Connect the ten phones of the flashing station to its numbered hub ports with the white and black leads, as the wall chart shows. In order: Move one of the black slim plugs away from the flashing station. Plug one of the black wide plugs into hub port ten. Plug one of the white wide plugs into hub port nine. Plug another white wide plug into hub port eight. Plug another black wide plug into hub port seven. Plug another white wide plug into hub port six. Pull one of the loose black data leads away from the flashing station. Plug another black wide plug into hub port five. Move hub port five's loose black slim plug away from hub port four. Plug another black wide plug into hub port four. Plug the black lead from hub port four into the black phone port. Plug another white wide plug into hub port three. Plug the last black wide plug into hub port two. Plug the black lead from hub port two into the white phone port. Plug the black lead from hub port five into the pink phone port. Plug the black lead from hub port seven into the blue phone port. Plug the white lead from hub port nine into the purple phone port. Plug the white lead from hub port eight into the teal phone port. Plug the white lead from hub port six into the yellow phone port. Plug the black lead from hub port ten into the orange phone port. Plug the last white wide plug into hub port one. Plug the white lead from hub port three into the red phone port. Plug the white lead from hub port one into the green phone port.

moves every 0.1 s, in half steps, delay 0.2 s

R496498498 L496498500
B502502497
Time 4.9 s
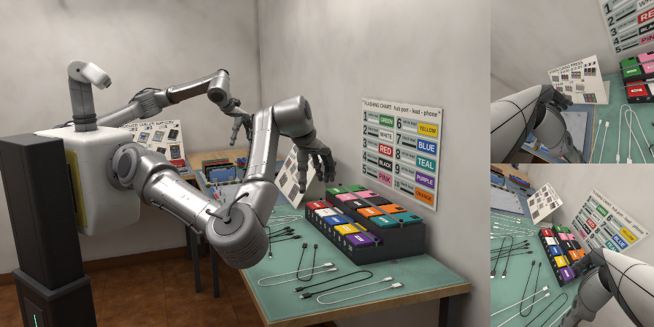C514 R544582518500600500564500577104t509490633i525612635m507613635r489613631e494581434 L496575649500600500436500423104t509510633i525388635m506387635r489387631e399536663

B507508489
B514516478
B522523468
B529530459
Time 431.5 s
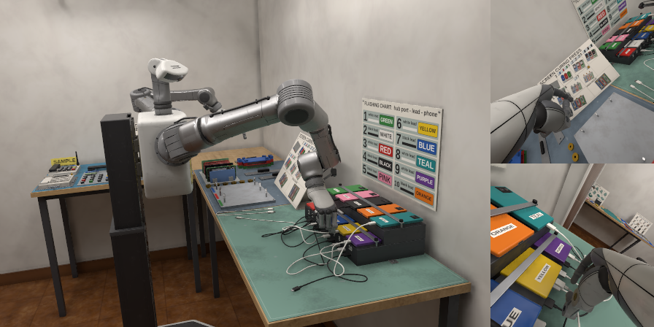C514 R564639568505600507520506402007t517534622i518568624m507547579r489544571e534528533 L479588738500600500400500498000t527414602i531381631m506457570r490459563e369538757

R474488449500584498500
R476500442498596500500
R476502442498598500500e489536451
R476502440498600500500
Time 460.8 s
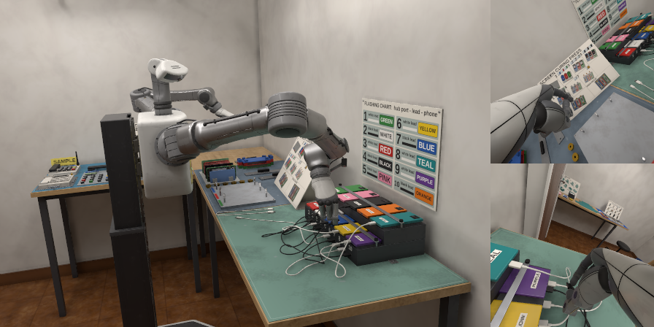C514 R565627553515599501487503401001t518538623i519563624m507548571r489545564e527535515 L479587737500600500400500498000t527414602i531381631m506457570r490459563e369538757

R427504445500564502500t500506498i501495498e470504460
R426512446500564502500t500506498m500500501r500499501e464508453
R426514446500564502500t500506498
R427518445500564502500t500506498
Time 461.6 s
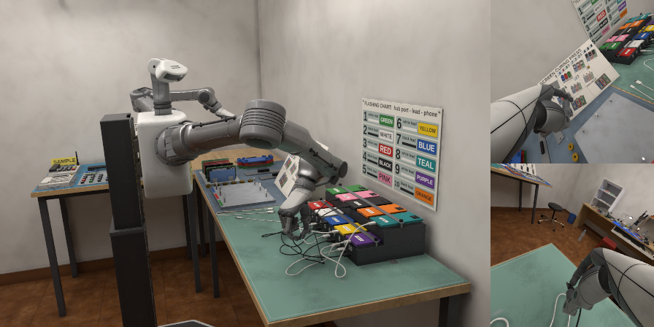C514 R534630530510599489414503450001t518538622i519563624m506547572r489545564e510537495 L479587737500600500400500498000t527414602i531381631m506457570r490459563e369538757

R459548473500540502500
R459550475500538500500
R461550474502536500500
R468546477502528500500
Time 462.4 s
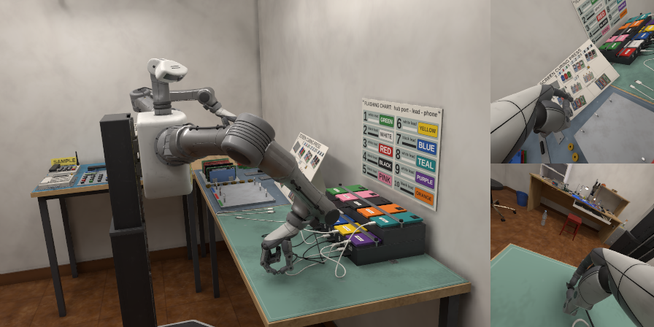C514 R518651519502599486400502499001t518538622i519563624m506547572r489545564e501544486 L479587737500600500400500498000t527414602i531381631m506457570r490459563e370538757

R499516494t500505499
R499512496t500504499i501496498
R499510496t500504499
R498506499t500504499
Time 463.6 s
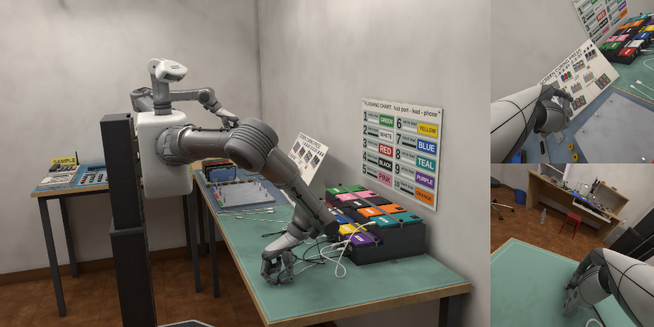C514 R518657517502599486400502500001t518538622i519563623m507548571r489545563e503547486 L479587737500600500400500498000t527414602i531381631m506457570r490459563e370538757

hold
Rt500499500i500501500
Rt500499500i500501500
Rt500497500i500503500
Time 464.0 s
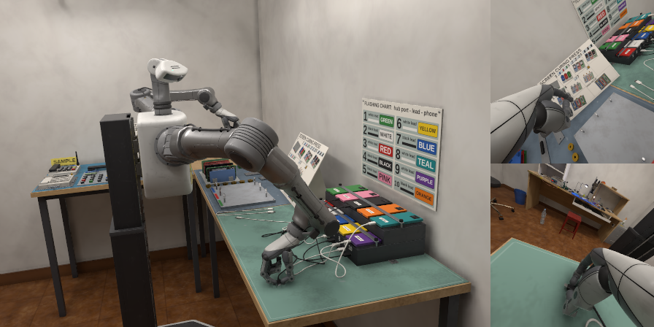C514 R518657517502599486400502500003t517537623i519564623m506547572r489545564e503547486 L479587737500600500400500498000t527414602i531381631m506457570r490459563e370538757

hold
Ri500501500
hold
hold
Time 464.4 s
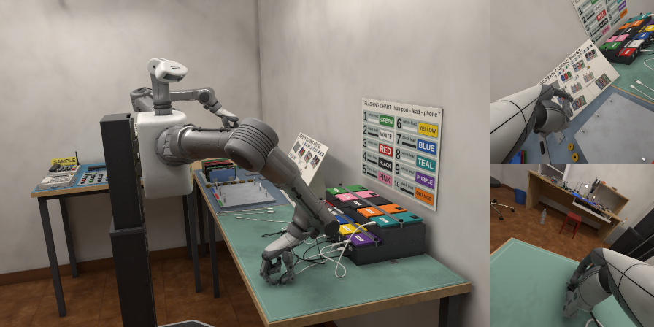C514 R518657517502599486400502500007t517534623i519567623m506548572r489545564e503547486 L479587737500600500400500498000t527414602i531381631m506457570r490459563e370538757

hold
R498498500
R501488504
R505478513
R519482526m500500503r500499502
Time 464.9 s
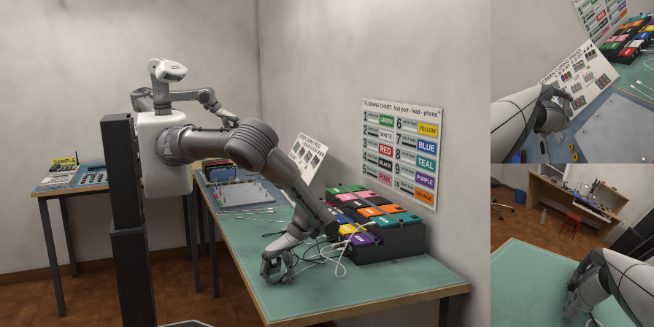C514 R518657517502599486400502500007t517534623i519566623m506548572r489545564e503547486 L479587737500600500400500498000t527414602i531381631m506457570r490459563e370538757

R533490537500502500500i499500500m500499505r500499504
R543494543i499501500m500500506r500499505
R543494543m500500505r500499504
R541494544500502500500r500499503
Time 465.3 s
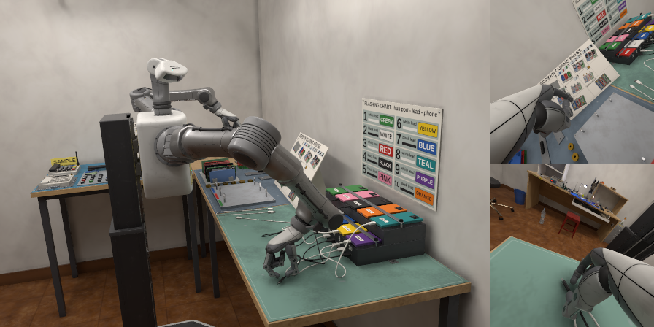C514 R523654522502599486400502500007t517534623i519566623m506547575r489544566e506547488 L479587737500600500400500498000t527414602i531381631m506457570r490459563e370538757

R541494544m500500502r500500502
R541496544
R541496544500502498500e537506536
R541494544e535504537
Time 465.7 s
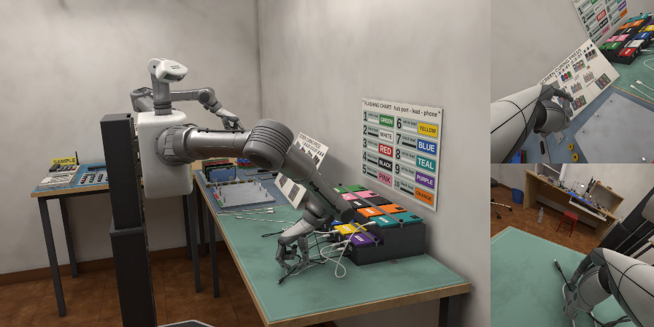C514 R531653531502599486400502502007t517534623i518567624m507547579r489543571e514550495 L479587737500600500400500498000t527414602i531381631m506457570r490459563e370538757

R543494543e533510535
R543496541502502500500e534512539
R541496542
R541494544500502498500
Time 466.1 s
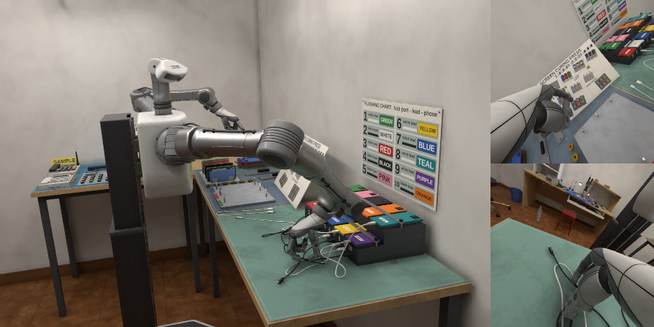C514 R542652542502599486400502503007t517534623i518567624m507547580r489544571e522552503 L479587737500600500400500498000t527414602i531381631m506457570r490459563e370538757

R543494543500502498500
R543496543
R541496542
R541494542500502498500
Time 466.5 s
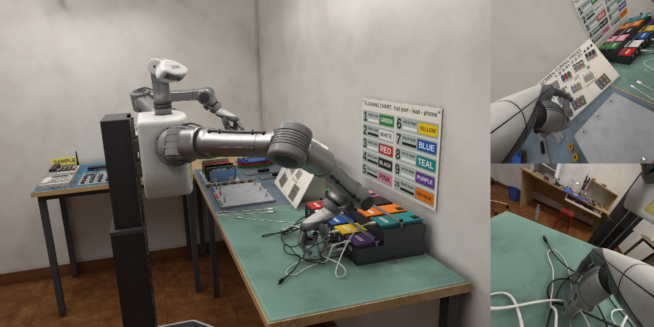C514 R550651550501599486400502504007t517534623i518567624m507547580r489544571e529554512 L479587737500600500400500498000t527414602i531381631m506457570r490459563e369538757

R541494542
R541494544500502500500
R543496543
R540496538501502498500t500498500
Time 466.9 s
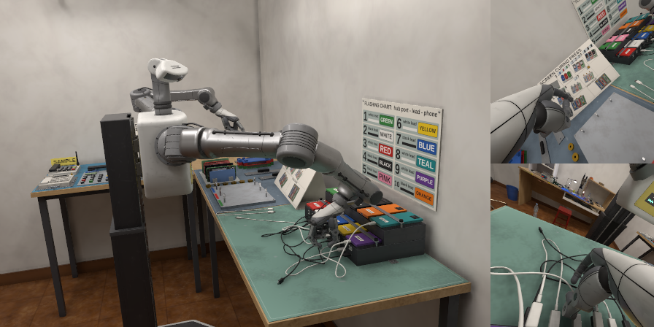C514 R561651561501599486400502505007t517534623i518567624m507547580r489544572e534557521 L479587737500600500400500498000t527414602i531381631m506457570r490459563e369538757

R539496534t498490502r500498497
R537496526t497485503
Rt496479505r500496496
Rt495474506r500496495
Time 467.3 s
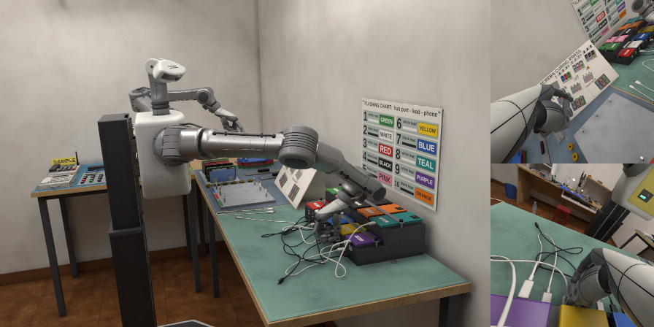C514 R565650566502599486400503507000t520550618i518567623m507548580r489546574e537560527 L478587736501600500400501499000t527414602i531381631m506457570r490459563e370538757

Rt495471506
Rt494468506m500498500r501496495
Rt494465505r501496494
R507504504500500500500t494466506i500496500r501495494
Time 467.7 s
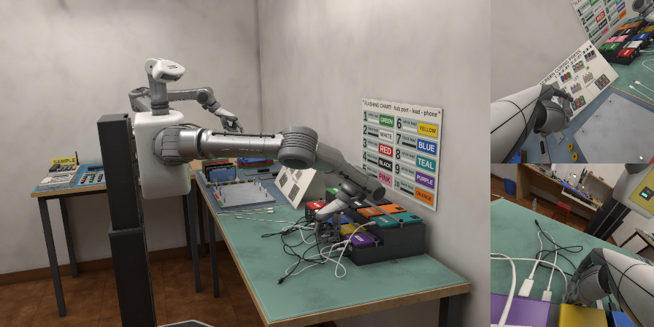C514 R565650566505599488400506507000t520550618i518567623m507548580r489545574e537559526 L478587736501600500400501499000t527414602i531381631m506457570r490459563e370538757

Rt494466506r500496495
R516500507496498507500t495470505r500497496
Rt495471504m500501500
Rt495471504
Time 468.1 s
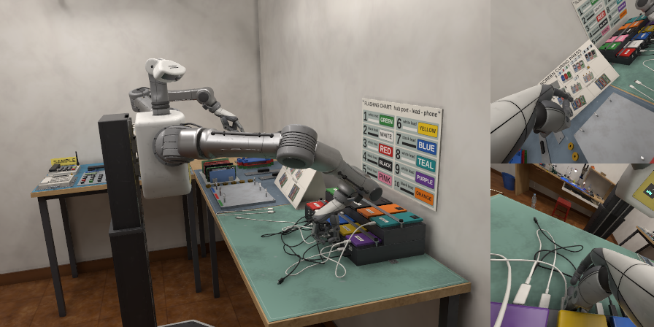C514 R564651566507599489401508508000t519543620i519565624m507546580r489543571e536558523 L478587737500600500400500498000t527414602i531381631m506457570r490459563e370538757

R520500508t495470503
Rt495470503
R518500506r501498498
R516500507t495471503
R515500505
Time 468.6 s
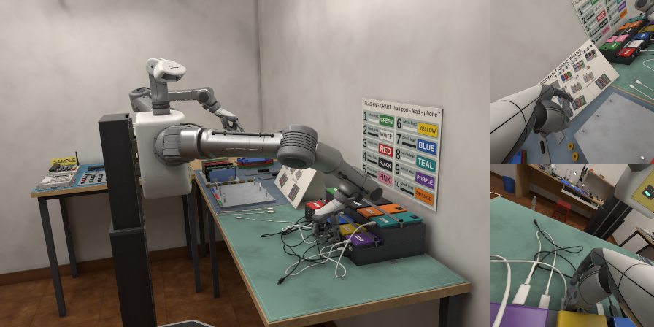C514 R563651566506599488401507508000t518541621i519564624m507547580r489543570e536558524 L478587737500600500400500498000t527414602i531381631m506457570r490459563e370538757

R515500505
R513498503t495473502r500499499
R513498503t496474502
R511498502t496475502
Rt496476502r500500499
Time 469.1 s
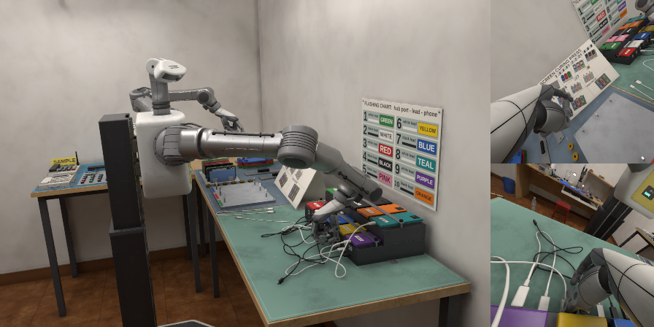C514 R563651566505599488401506508001t518539622i519564624m507547580r490542570e536558523 L478587737500600500400500498000t527414602i531381631m506457570r490459563e370538757

R509498502t496477502r501500500
R502498500t496478502r500500501
R496496499t496480502r500500501
R491494496t497483502
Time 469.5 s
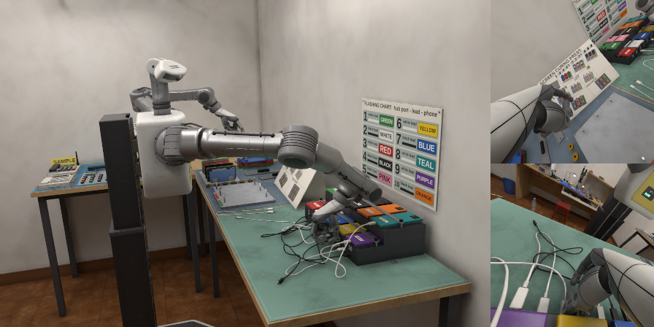C514 R562651566505599488400506508003t517536622i519564624m507547580r490542570e535558523 L478587737500600500400500498000t527414602i531381631m506457570r490459563e370538757

R488492495t498486502r500501500
R484490493t498490501
R482486492t499495501r500501501
R477480491t500501500
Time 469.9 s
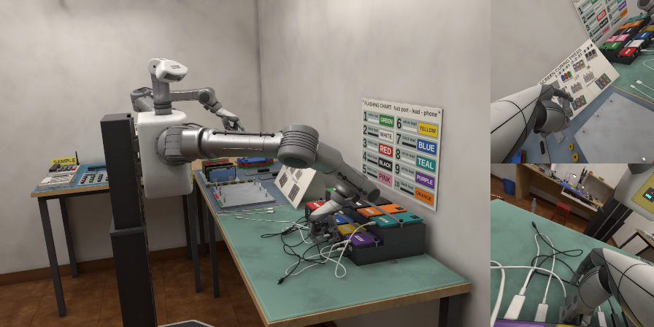C514 R560650565504599488400505507014t515526624i519564624m507547580r489543571e535557521 L479587738500600500400500498000t527414602i531381631m506457570r490459563e370538757

R476470487t502512499
R476460485499500502500t502514498
R478448485t502512498
R480440486499500504500
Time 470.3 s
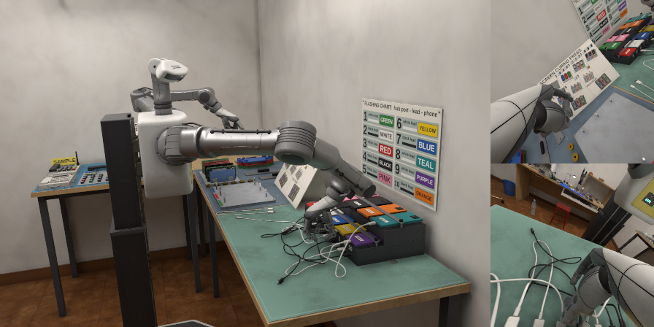C514 R555645563504599487400505507011t516528624i519564624m507547580r489544572e532554517 L479587737500600500400500498000t527414602i531381631m506457570r490459563e369538757

R485444487497500505500
R489456488497500505500
R492470494t500501500
hold
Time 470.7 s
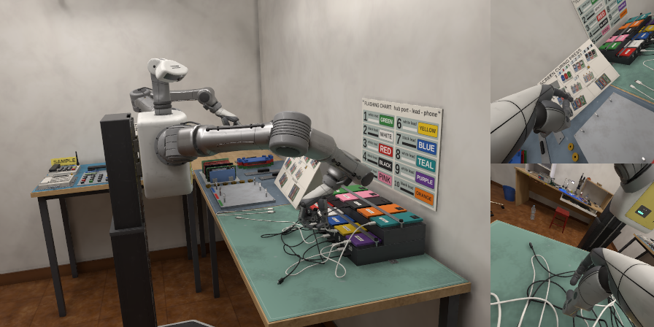C514 R551634560502599486400503507002t517537622i519564624m507547580r489544572e529547513 L479587737500600500400500498000t527414602i531381631m506457570r490459563e369538757

hold
hold
hold
R498498499
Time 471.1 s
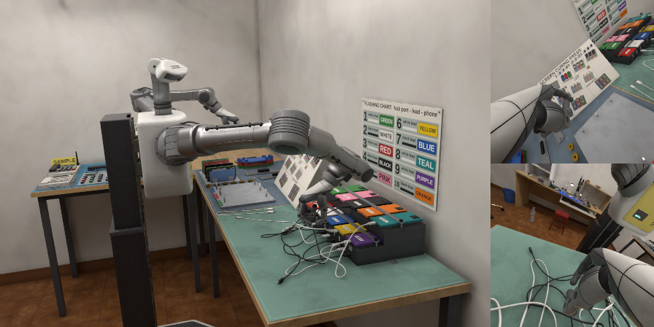C514 R551631560501599486400502507002t518538622i519564624m507547580r489544572e528545512 L479587737500600500400500498000t527414602i531381631m506457570r490459563e369538757

R497498497
hold
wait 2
R500500502500492498500t500497500i500503500
R503500503501480496500
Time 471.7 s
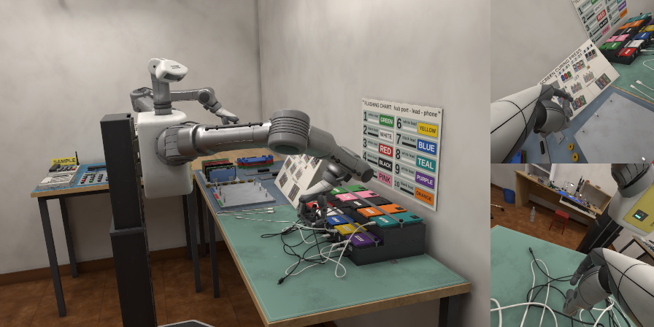C514 R551631560501599486400502507002t518538622i519564624m507547580r489544572e528545512 L479587737500600500400500498000t527414602i531381631m506457570r490459563e369538757

R504498509501464494500e514488525
R507498513502450491500
R510498516504444489500
R510498516504444489500
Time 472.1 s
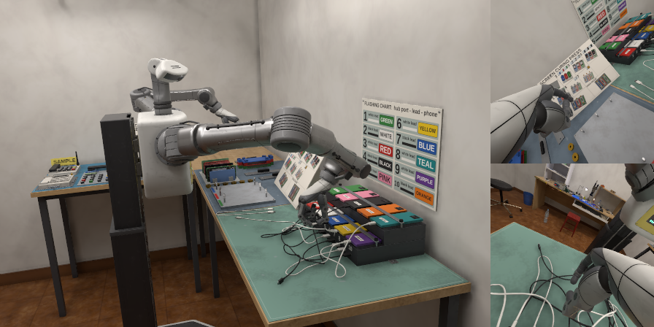C514 R552631561506599487400505492005t517535622i519567624m507547580r489544572e529544514 L479587737500600500400500498000t527414602i531381631m506457570r490459563e369538757

R511498512504444489500
R511498512506444490500
R511498512508444492500
R511500512508444492500e499484504
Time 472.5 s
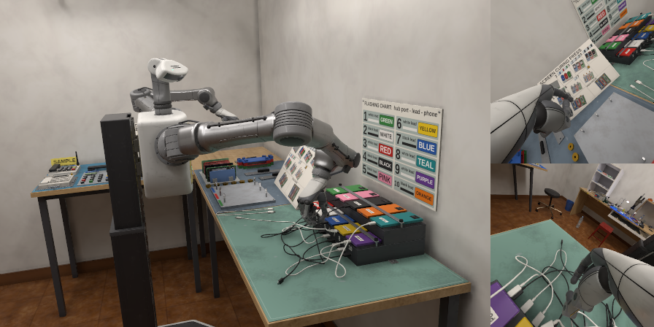C514 R555631564518598495413513452006t517535622i519567624m507547580r489544572e531541518 L479588738500600500400500498000t527414602i531381631m506457570r490459563e369538757

R513500511508444492500
R513498513509446494500
R513500511509446496500
R512500509509448496500
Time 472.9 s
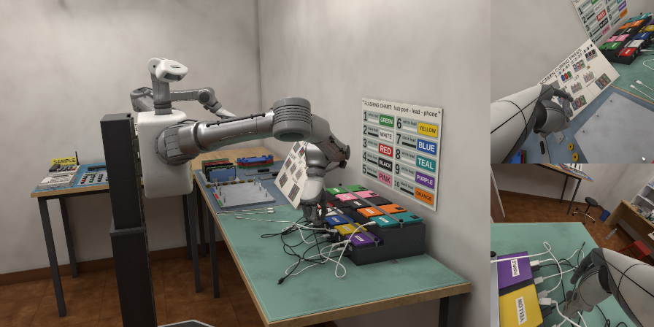C514 R558631568523597510442522422006t517535622i519567624m507547580r489544572e530538518 L479587737500600500400500498000t527414602i531381631m506457570r490459563e369538757

R508506506507462496500
R505512503506476499500
R500510502
hold
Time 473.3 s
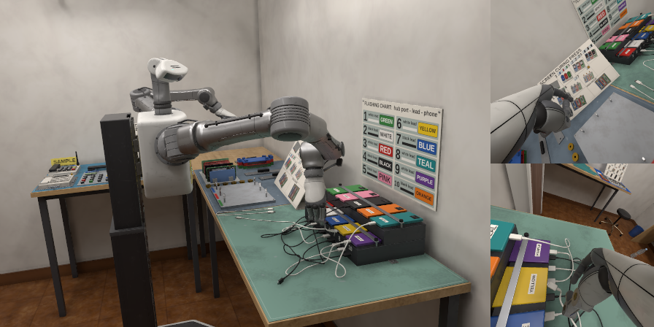C514 R561633571519595524476529407006t517535622i519567624m507547580r489544572e529537516 L479587737500600500400500498000t527414602i531381631m506457570r490459563e369538757

R498498499
hold
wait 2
R506508499
R512518497
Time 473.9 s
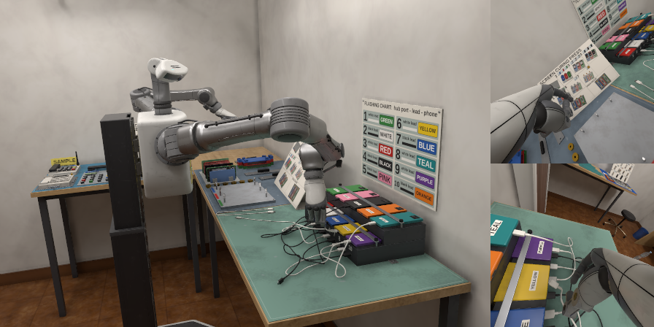C514 R561633572518595526478529407006t517535622i519567624m507547580r489544572e529538515 L479587737500600500400500498000t527414602i531381631m506457570r490459563e369538757

R514524497
R510526498501502498500
R504524499
R500518498
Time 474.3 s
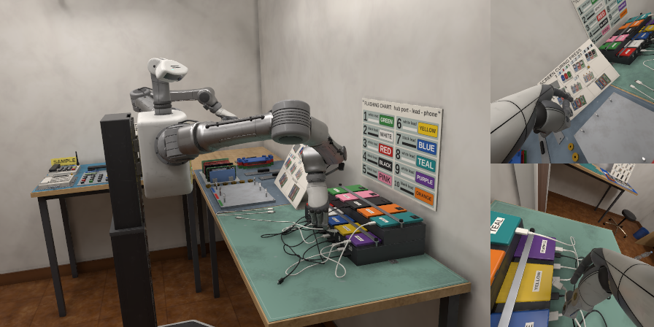C514 R563636572518595526478529407006t517535622i519567624m507547580r489544572e530540517 L479587737500600500400500498000t527414602i531381631m506457570r490459563e369538757

R500514498
R500510498
R498506499
hold
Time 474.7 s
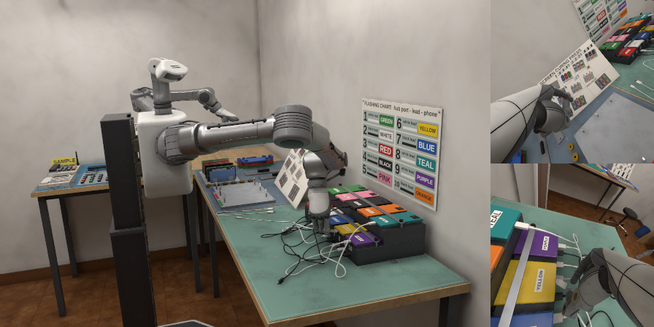C514 R564641571519595526478530407006t517535622i519567624m507547580r489544572e531543517 L479587737500600500400500498000t527414602i531381631m506457570r490459563e369538757

hold
hold
hold
R500498498t500503500i500497500
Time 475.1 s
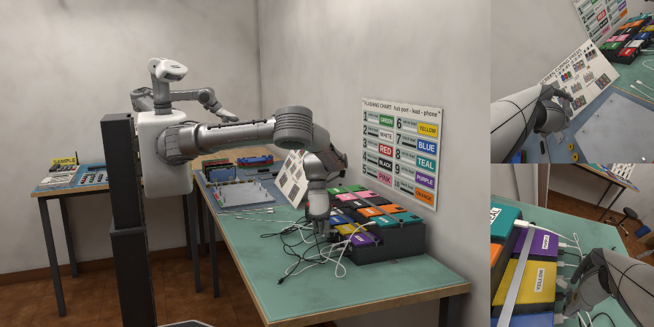C514 R564642571519595526478530407006t517535622i519567624m507547580r489544572e531543517 L479587737500600500400500498000t527414602i531381631m506457570r490459563e369538757

R501498498t501504500i500495500
hold
Rt501504500i501495500
Rt501504500i501495500
Rt501504500i501495500
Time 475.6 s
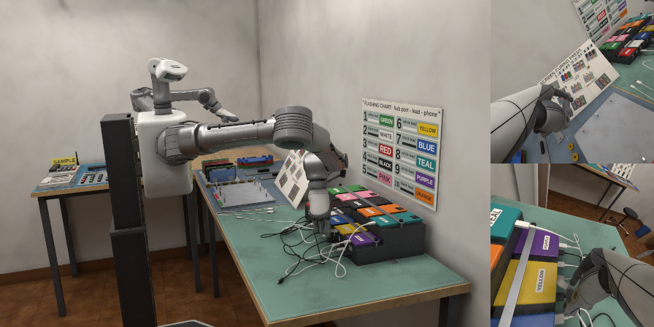C514 R565642571519595526478530407000t518539622i519563624m507547580r489544572e531543517 L479587737500600500400500498000t527414602i531381631m506457570r490459563e369538757

Rt501504501i500495500
Rt500501500i500498499
Rt500503498i500496497m500500499r500500498
Rt500504498i501495497m500500496r500500497
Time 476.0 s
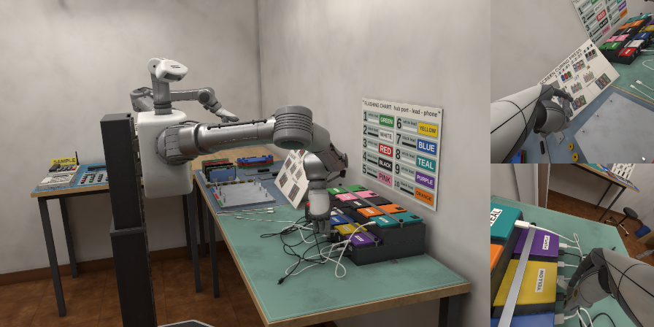C514 R565642571519595526478530407000t518542622i520559625m507547580r489544572e531543517 L479587737500600500400500498000t527414602i531381631m506457570r490459563e369538757

Rt500505498i501495498r500500497
Rt500506498i501494497m500500497r500500497
R500498498500498500500m500500497r500500497
R499498496500486502500i501494497m500500497r500500497
